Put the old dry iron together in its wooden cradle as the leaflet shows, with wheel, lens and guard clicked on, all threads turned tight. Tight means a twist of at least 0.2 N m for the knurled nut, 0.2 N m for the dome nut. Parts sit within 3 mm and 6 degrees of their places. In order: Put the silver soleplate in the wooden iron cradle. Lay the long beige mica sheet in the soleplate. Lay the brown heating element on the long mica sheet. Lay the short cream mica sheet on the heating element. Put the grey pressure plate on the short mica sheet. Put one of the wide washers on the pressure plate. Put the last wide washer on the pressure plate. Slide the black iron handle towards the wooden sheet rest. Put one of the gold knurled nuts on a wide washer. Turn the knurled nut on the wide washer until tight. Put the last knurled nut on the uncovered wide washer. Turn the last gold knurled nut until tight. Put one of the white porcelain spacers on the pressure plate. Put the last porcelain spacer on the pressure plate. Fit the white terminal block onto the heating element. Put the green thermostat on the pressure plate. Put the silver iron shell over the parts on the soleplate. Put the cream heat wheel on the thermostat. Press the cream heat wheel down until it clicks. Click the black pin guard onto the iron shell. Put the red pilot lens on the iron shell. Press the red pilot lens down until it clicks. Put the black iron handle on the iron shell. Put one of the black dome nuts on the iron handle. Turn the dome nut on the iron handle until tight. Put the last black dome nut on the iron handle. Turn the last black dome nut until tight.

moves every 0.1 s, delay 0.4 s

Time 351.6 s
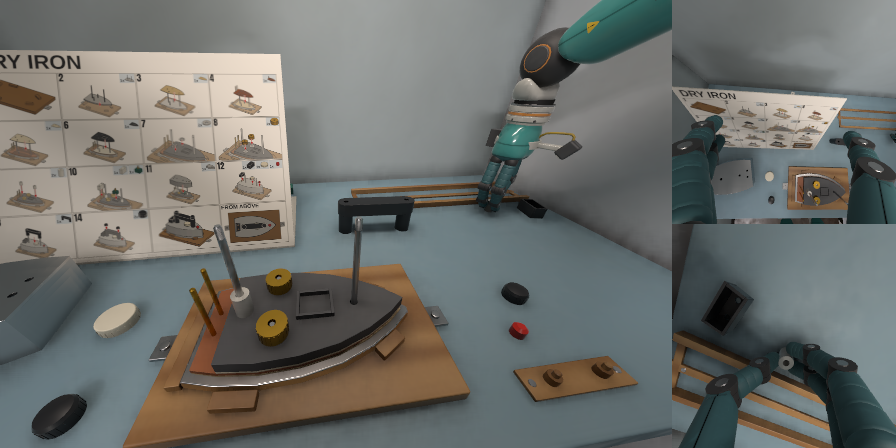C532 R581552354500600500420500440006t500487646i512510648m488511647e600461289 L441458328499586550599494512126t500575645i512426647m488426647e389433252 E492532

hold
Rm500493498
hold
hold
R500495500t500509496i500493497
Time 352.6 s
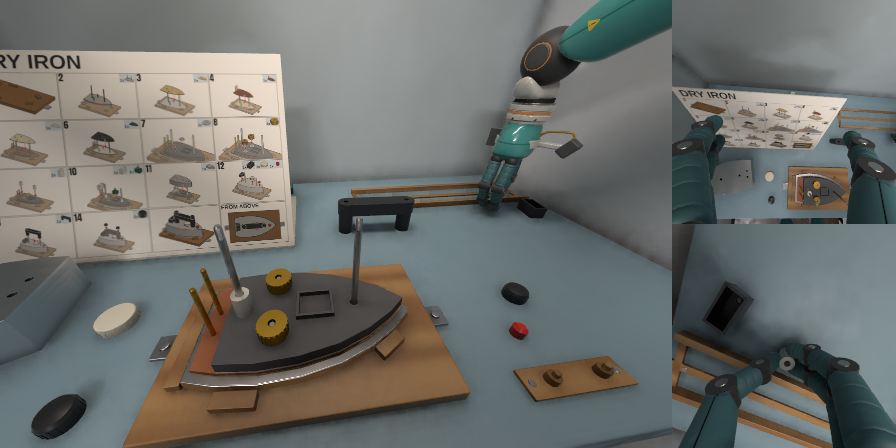C532 R581550353500600500420500440004t500489645i512510647m488511647e600459289 L441458328499586550599494512126t500575645i512426647m488426647e389433252 E492532

R465481468499484500500t500510496
R464482468499483500500m500491496
R465483469499483500500
R465483469499482500500
R466484469499481500500
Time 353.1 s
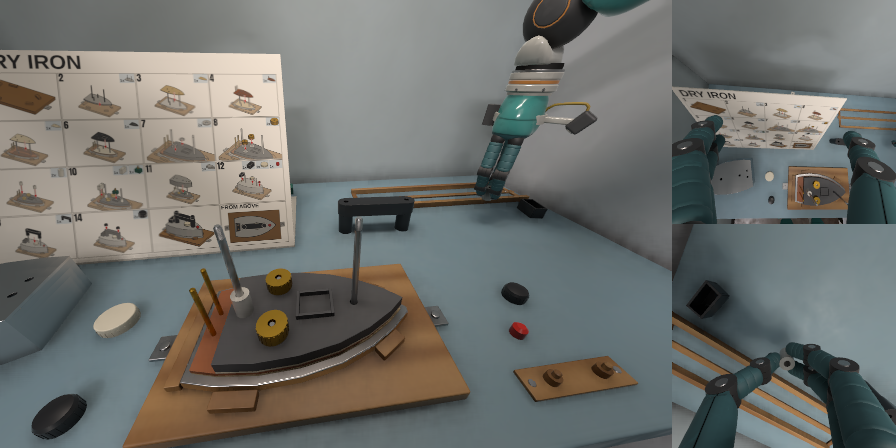C532 R567539341500600501434501425004t500489645i512510647m488510647e604449285 L441458328499586550599494512126t500575645i512426647m488426647e389433252 E492532

R465484469499481501500e493485499
R466484470500482501500
R466483470500481500500
R467483470499481500500
R467484470499482500500
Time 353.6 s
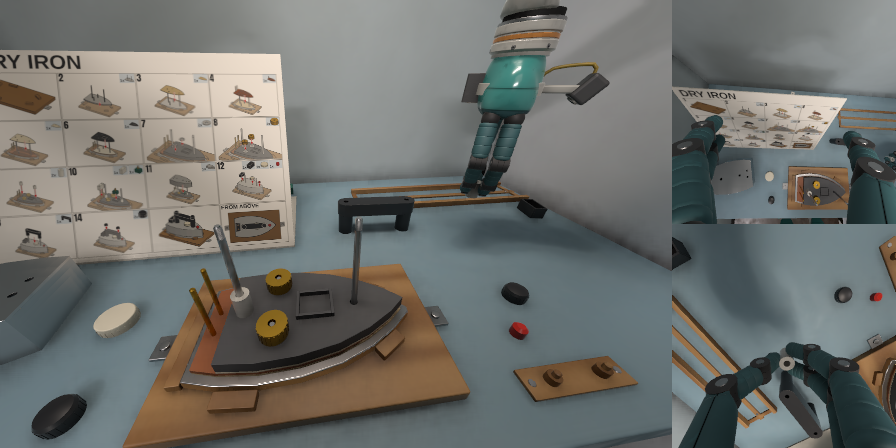C532 R548530324500600500464500407004t500489645i512510647m488510647e602441283 L441458328499586550599494512126t500575645i512426647m488426647e389433252 E492532

R466484470499482500500
R465483469499482500500
R465482469500482500500e476486504
R465483468500483501500e475485503
R465483469499484501500e472486503
